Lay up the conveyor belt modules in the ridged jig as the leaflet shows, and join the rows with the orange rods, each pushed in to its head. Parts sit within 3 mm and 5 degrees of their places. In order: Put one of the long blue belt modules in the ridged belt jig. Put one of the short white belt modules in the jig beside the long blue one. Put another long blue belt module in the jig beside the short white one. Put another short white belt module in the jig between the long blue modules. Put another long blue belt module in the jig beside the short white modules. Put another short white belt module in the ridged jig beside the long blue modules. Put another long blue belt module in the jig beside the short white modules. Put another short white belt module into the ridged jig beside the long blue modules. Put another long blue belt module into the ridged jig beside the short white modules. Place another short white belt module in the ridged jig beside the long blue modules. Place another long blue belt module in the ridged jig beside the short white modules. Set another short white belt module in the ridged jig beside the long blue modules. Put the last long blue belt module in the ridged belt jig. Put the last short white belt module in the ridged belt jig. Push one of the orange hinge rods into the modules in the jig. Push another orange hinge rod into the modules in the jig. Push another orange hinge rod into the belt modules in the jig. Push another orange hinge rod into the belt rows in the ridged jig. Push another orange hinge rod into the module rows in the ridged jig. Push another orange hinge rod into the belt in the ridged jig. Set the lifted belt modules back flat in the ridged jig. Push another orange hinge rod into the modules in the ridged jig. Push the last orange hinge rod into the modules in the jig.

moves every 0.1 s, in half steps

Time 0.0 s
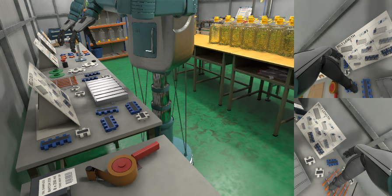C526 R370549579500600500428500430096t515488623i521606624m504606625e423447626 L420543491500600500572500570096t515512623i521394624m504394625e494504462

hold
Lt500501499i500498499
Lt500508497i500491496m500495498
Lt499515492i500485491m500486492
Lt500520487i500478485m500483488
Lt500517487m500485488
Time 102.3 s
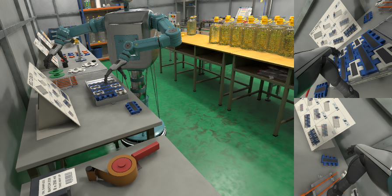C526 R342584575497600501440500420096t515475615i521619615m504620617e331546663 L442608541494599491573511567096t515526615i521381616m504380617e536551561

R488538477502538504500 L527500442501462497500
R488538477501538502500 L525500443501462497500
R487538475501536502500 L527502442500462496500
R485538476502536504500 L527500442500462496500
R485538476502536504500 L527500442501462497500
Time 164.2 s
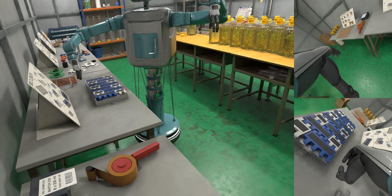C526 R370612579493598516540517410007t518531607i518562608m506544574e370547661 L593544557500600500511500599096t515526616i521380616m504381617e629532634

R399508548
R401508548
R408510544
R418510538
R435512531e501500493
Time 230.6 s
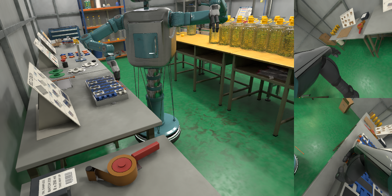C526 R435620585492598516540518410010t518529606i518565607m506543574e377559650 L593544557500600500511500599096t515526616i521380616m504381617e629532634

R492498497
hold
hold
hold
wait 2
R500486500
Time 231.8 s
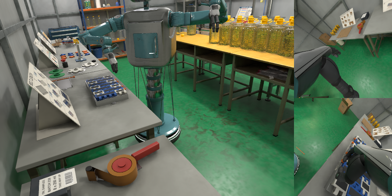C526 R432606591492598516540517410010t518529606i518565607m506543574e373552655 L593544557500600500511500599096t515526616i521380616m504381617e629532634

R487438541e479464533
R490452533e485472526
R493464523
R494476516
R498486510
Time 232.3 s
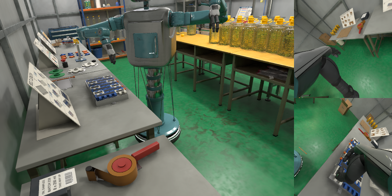C526 R430594599492598516540518410010t518529606i518565607m506543574e369545661 L593544557500600500511500599096t515526616i521380616m504381617e629532634

hold
R500498500
hold
R500500500
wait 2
Rt500499502i499501503
Rt501494509i498509511
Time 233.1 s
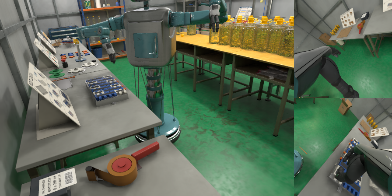C526 R430593599492598516540518410011t518529606i518565608m506543574e369545662 L593544557500600500511500599096t515526616i521380616m504381617e629532634

Rt501479517i497524517
Rt500470516i498533513
Rt499469509i500527505
Rt498479501
Rt497489499i501507499
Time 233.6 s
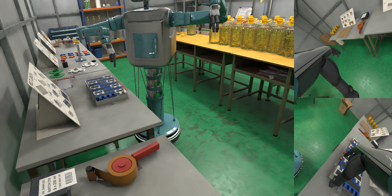C526 R430593599492598516540518410066t517492624i515602625m506543574e369545662 L593544557500600500511500599096t515526616i521380616m504381617e629532634

Rt498494498
hold
hold
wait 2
Li499501500m500501500
Lt500497502i498504503m500517503
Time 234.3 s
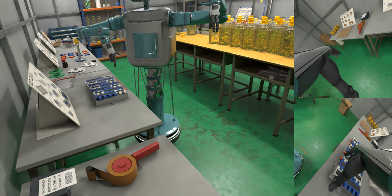C526 R430593599492598516540518410072t515487622i516605624m506543574e369545662 L593544557500600500511500599096t515526616i521381616m504381617e629532634

Lt501493505i496509506m500553493
Lt502489507i495512507m502568471
Lt502489505i496511505m503555457
Lt500492503m502526468
Lm501507486
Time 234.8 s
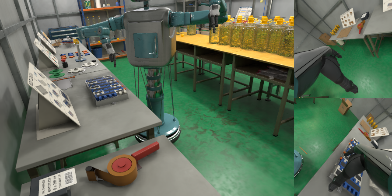C526 R430593599492598516540518410072t515487623i516605624m506543574e369545662 L593544557500600500511500599073t516513623i515394624m506456580e629532634

Lm500502493
Lt499500500
Lm500500496
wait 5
R498500501t500503501i500497501 L497500499
R485498500t500509502i500489502 L489506494
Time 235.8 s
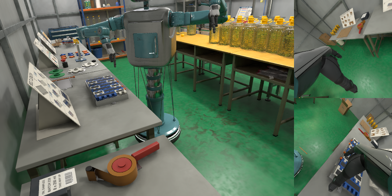C526 R429593599492598516540518410072t515488623i516605624m506543574e369545662 L592544557500600500511500599072t515512623i515394624m506456574e629532634

R469496498t500514502i500484502 L476512489
R443494494497498499500t500513501i500486500 L454518481500504504500
R421492493497494497500i500490499 L438526473501510513500
R402490495497492497500i500490500 L431530467504516520500
R392488492494490496500t499503498i499487500 L428532466505520526500
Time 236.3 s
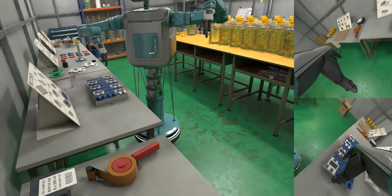C526 R413591598493599514544516412045t516504625i516585625m506543574e367541674 L579550551492600502518499598072t515512623i515394624m506456574e629531627

R388488492492490497500t499508499i499488500 L430534465506522528500
R386488493492490497500t500511500i500488500 L430534465506522530500
R386490493494488496500t500511500i500489500 L428532464508522529500
R387490490494488496500t500511500i500495500 L428532464510522528500
R388490492495490498500t500510500i500495500 L429534463510522528500
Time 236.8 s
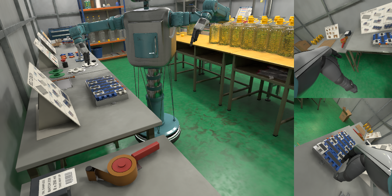C526 R382588596497600507553508416024t515516624i515567626m506543574e366539683 L559558542468594514538499593072t515512623i515394624m506456574e626531614

R388488492493490499500t500510500 L429534463510522528500
R388488492493488499500t500501500 L429534463512522528500
R388488492494488496500t500503499i500494499m500500498e501500458 L427534462513522525500
R396490493495490498500t500502500i500499500m500501500 L427536462515522524500
R405492493496492500500t500505500 L427536462517522525500
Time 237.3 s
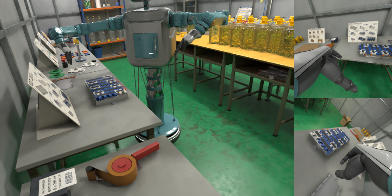C526 R353585594500600501561501421014t515524624i515563625m507543573e366540674 L539567533452581534557499582072t515512623i515394624m506456574e617533595

R423492494m500500501 L427536462517522525500
R439494496500498500500t500502500i500499500 L427534462517522523500e426528421
R455496498t500502500i500501500 L425534463519522522500e414532424
R471498498 L425536463520522520500e401536428
R484500498 L428534464518518516500e394546437
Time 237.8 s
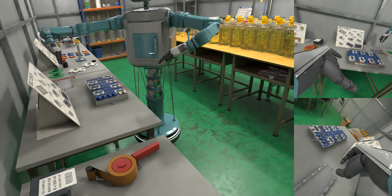C526 R338583593501600499563499423011t515528624i515564626m507543574e369539659 L519576524446561558573500568072t515512623i515394624m506456574e595542575

R491500500 L433532466515514513500e392548451
L442528473508508508500e405538467
L454522479503502503500e428522479
L468514486e452512486
L478510490500500500500e468508492
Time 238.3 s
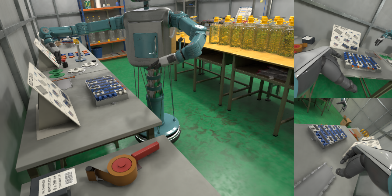C526 R337583593500600500563499423010t515529624i515565626m507543574e369538658 L505582517447553566578500563072t515512623i515394624m506456574e573550566

L489506494e482504495
L494502496e491504500
hold
hold
hold
hold
